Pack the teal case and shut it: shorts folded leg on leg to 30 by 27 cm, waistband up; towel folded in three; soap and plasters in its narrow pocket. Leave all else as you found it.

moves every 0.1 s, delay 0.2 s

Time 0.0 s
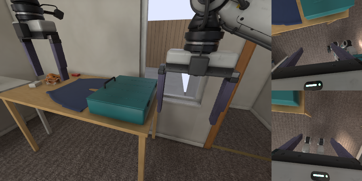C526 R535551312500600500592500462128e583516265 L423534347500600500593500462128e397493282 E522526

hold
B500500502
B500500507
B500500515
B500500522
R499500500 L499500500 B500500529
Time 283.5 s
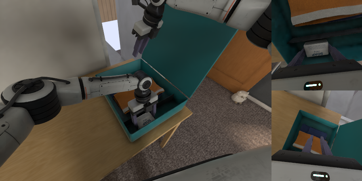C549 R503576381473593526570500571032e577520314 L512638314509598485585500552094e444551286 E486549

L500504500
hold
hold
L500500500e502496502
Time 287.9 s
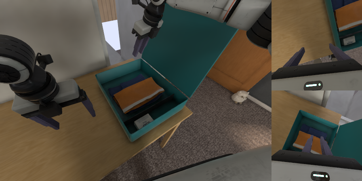C549 R503576381473593526570500571032e577519314 L444592295497599511593498538112e379521253 E486549

L453499483503502503500
L463500486
L475500491
L488500496500500501500
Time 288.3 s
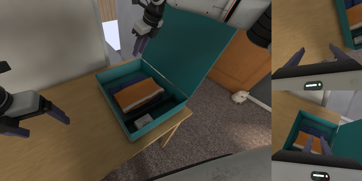C549 R503576381473593526570500571032e577519314 L423591287495599516594499535112e368524229 E486549

hold
hold
L500500501
hold
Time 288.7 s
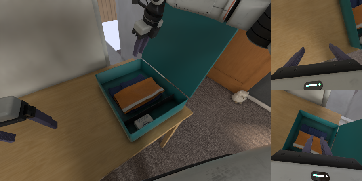C549 R503576381473593526570500571032e577519314 L416591285494598516594500534112e366526222 E486549

B500500503
B500500508
B500500514
B500500520
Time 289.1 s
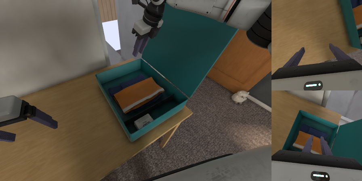C549 R503576381473593526570500571032e577519314 L416591285494599516594500534112e366526222 E486549

R499500500 B500500526
L499500499 B500500531
B500500536
B500500541
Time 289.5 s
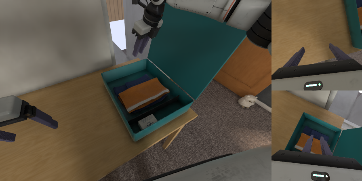C549 R503576381473593526570500571032e577519314 L416591285494599516594500534113e366526222 E486549

R499500500 B500500546
B500500551
B500500556
B500500560
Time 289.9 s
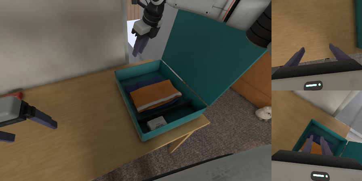C549 R502576381473593526570500571032e576519314 L416591285494599516594500534113e366526221 E486549

B500500563
B500500567
B500500571
R499500500 B500500574
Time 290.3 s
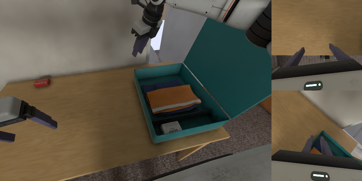C549 R502576381473593526570500571032e576519314 L416591285494598516594500534113e366526221 E486549

L500500499 B500500576
B500500578
B500500580
B500500581
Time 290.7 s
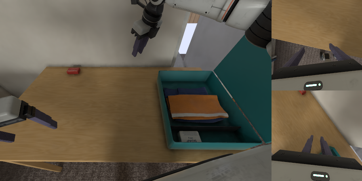C549 R502576381473593526570500571032e576519314 L416591285494598516594500534113e366526221 E486549

B500500583
B500500584
B500500583
B500500583
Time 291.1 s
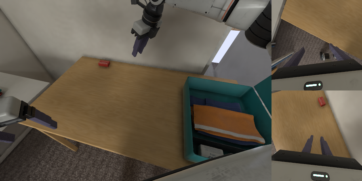C549 R502576381473593526570500571032e576519314 L416591285494598516594500534113e366527221 E486549

B500500583
B500500582
B500500580
B500500579
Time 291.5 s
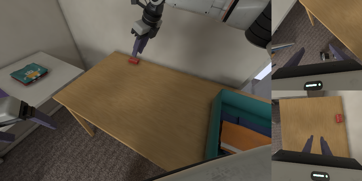C549 R502576381473593526570500571032e576519314 L416591285494598516594500534113e366527221 E486549

B500500577
B500500574
B500500571
B500500568
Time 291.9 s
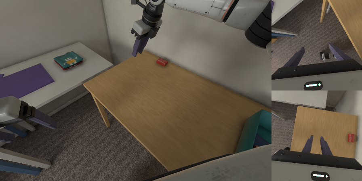C549 R502576381474593526570500571032e576519314 L416591285494598516594500534113e366527221 E486549

B500500565
B500500561
B500500556
R501500500 B500500552
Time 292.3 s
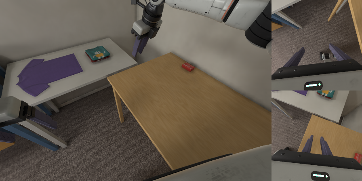C549 R502576381474593526570500571032e576519314 L416591285494598516594500534113e366527221 E486549

B500500547
L500500501 B500500543
B500500538
B500500532
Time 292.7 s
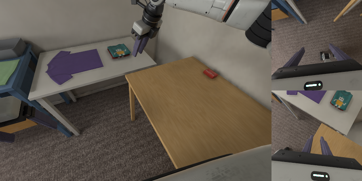C549 R502576381474593526570500571032e576519314 L416591285494598516594500534113e366527221 E486549

R501500500 B500500526
B500500521
B500500516
R501500500 L501500501 B500500510
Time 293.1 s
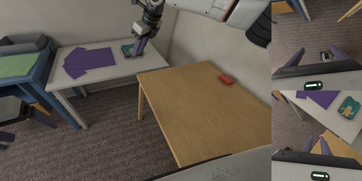C549 R502576381474593526570500571032e576519314 L416591285494598516594500534112e366526222 E486549

hold
hold
hold
hold
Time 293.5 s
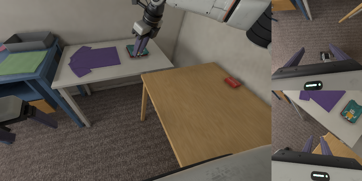C549 R503576381473593526570500571032e577520314 L416591285494599516594500534112e366526222 E486549

hold
B504500500
B512500499
B521500499
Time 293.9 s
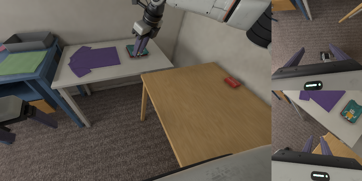C549 R503576381473593526570500571032e577520314 L416591285494599516594500534112e366526222 E486549

B530500499
B539500498
B546500497
B552500497
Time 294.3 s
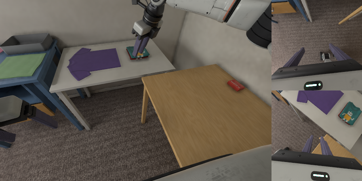C549 R503576381473593527570500571032e577520312 L416591285494598516594500534112e367526220 E486549

B557500497
B561500497
B565499496
B567499496
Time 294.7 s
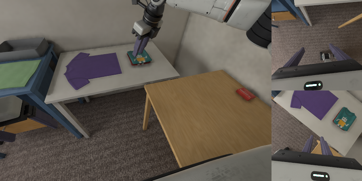C549 R503576381473593526570500571032e578520311 L416591285494598516594500534112e367526219 E486549

B567500496
B567500497
B565500497
B562500497
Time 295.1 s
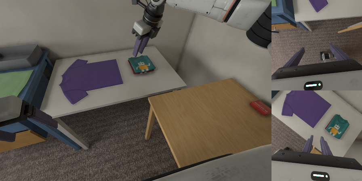C549 R503576381473593526570500571032e578520310 L416591285494599516594500534112e367526218 E486549

B558500496
B553500497
B546500497
B539500498
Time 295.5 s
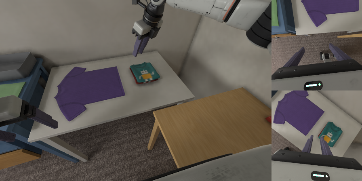C549 R503576381473593526570500571032e577519311 L416591285494599516594500534112e367526219 E486549

B532500498
B523500499
B514500499
hold
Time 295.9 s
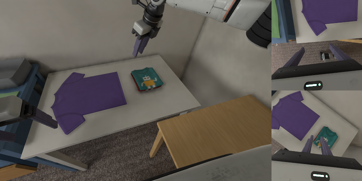C549 R503576381473593526570500571032e577519312 L416591285494599516594500534112e367526220 E486549

hold
hold
hold
hold
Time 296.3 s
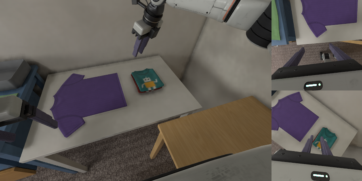C549 R503576381473593526570500571032e577520314 L416591285494599516594500534112e366526222 E486549

hold
hold
R513500500500503500503
R526501500500507500509
R538502500500510500500
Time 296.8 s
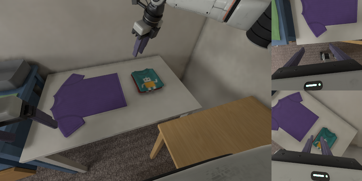C549 R503576381473593526570500571032e577520314 L416591285494599516594500534112e366526222 E486549

R545502499499512500514
R547503498499513500500e532500487
R547503497499513500506e531498485
R547504496499513500500
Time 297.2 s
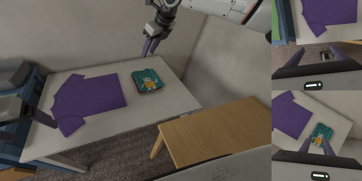C549 R518577381477593530580500561046e589520310 L416591285494599516594500534112e366526222 E486549

R547504495499513499506
R546504494499513499500
R546504493499513500505
R546505493499513500500
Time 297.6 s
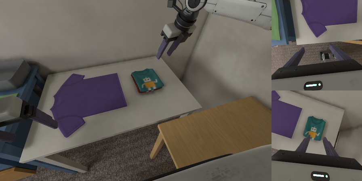C549 R539578379484593533590500543058e602521303 L416592285494599516594500534112e366526222 E486549

R545505492499513499506e522501480
R544505491499513499500
R543504490499513500505
R543505489499513500500
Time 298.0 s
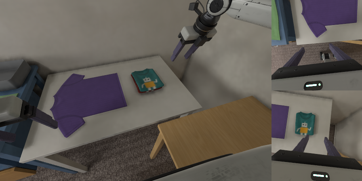C549 R560580375491593535597501524069e613523294 L416591285494599516594500534112e366526222 E486549

R543505489500513499506
R543506488499513499500
R542506487499513500506
R541506486499513500500
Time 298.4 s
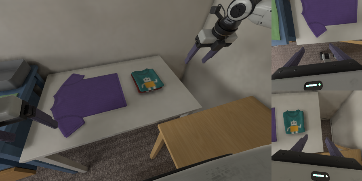C549 R579582371498593536600501504080e622526285 L416591285494599516594500534112e366526222 E486549

R541506486499513499505
R541506486499513499500
R540506485499512500504
R539506484499512500500
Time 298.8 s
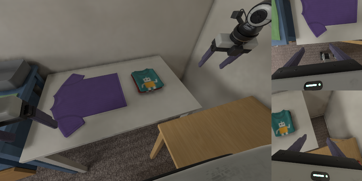C549 R597585365505594534599500484091e628530275 L416591285494599516594500534112e366526222 E486549

R539506482499512500504
R539507480499511500500
R540508479499511500504
R540508477499512500500
